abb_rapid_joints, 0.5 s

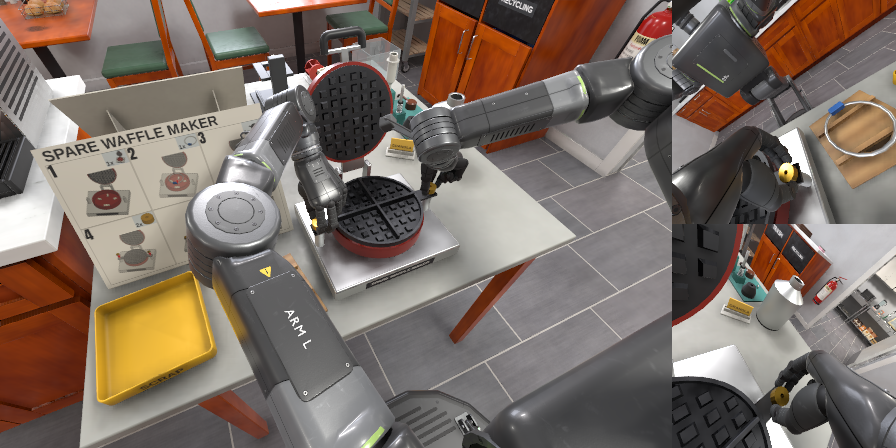R joints 123 19 -116 97 85 -97 135, 530 -142 899, 0 0 -100, 45 -89 0, 23, tips 15 28 125, 25 65 126, 6 67 125, -10 40 66, -21 39 60. L joints 109 15 -107 50 133 -112 -133, 531 134 899, 0 0 -100, 99 17 0, 24, tips 15 -27 125, 23 -65 126, 6 -65 126, -10 -40 66, -22 -39 60. Torso joints 193. Base. Camera 133 266 1394, 59 -25 -77, -39 -92 0
T_ROB_R: MoveAbsJ [122.9,19.5,-116.4,96.8,84.8,-96.9,134.5], vmax, fine, tool0;
T_ROB_R: g_MoveTo 23.2;
T_ROB_R: Set_thumb [15.3,27.6,124.7];
T_ROB_R: Set_index [24.5,65.1,126.3];
T_ROB_R: Set_middle [5.9,66.6,125.4];
T_ROB_R: Set_ring [-9.9,40.2,66.0];
T_ROB_R: Set_little [-21.3,39.0,59.8];
T_ROB_L: MoveAbsJ [108.5,14.6,-107.0,50.1,133.0,-111.7,-132.6], vmax, fine, tool0;
T_ROB_L: g_MoveTo 23.5;
T_ROB_L: Set_thumb [15.2,-26.9,124.5];
T_ROB_L: Set_index [23.3,-65.4,125.6];
T_ROB_L: Set_middle [5.9,-65.5,125.9];
T_ROB_L: Set_ring [-9.8,-40.0,66.0];
T_ROB_L: Set_little [-21.5,-39.1,59.7];
Set_torso [192.8];
Set_base [0.0,0.0,0.0];

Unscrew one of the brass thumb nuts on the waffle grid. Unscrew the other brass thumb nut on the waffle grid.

T_ROB_R: MoveAbsJ [123.1,19.7,-116.3,97.3,84.5,-96.5,133.9], vmax, fine, tool0;
T_ROB_R: g_MoveTo 4.6;
T_ROB_R: Set_thumb [18.5,58.8,112.2];
T_ROB_R: Set_index [21.2,46.8,119.6];
T_ROB_R: Set_middle [6.0,51.7,119.2];
T_ROB_R: Set_ring [-9.9,40.2,62.2];
T_ROB_R: Set_little [-20.3,39.6,56.0];
T_ROB_L: MoveAbsJ [108.5,14.9,-106.9,50.3,133.3,-111.3,-131.7], vmax, fine, tool0;
T_ROB_L: g_MoveTo 4.6;
T_ROB_L: Set_thumb [17.2,-50.4,116.7];
T_ROB_L: Set_index [22.2,-53.6,122.0];
T_ROB_L: Set_middle [5.9,-53.0,120.3];
T_ROB_L: Set_ring [-9.8,-39.9,63.0];
T_ROB_L: Set_little [-20.5,-39.1,56.7];
Set_base [-0.2,-0.2,0.0];
